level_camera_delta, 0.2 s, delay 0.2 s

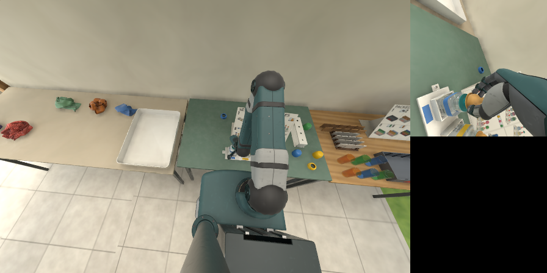R 210 871 396, 28 96 9, -30 0 95, 27, tips 15 25 125, 24 66 126, 6 68 125. Base. Camera 1037, 0 88 47, 100 0 0

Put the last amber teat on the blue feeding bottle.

R500521500503499499485t501504499i500498500m500498499 B500500500
